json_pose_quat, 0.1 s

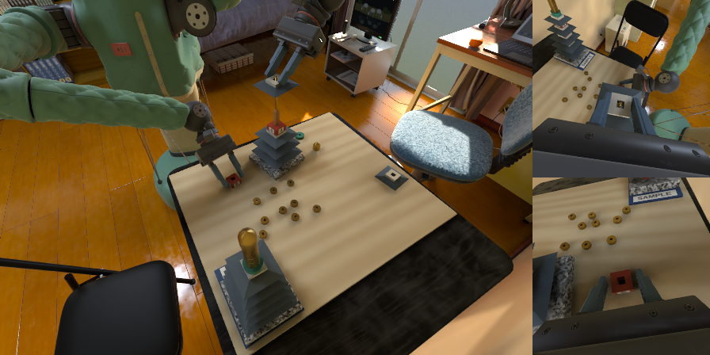R 663 278 769, 65 36 -67, 48 -88 0, 49. L 596 428 1035, 38 -64 -67, -86 -51 0, 35. Camera 1132 310 1319, -63 9 -77, 19 98 -4
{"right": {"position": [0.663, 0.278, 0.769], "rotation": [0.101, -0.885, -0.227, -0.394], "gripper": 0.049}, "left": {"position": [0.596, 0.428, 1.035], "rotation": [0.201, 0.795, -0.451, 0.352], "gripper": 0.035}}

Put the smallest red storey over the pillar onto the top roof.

{"right": {"position": [0.662, 0.277, 0.768], "rotation": [0.100, -0.885, -0.227, -0.394], "gripper": 0.028}, "left": {"position": [0.596, 0.428, 0.991], "gripper": 0.030}}
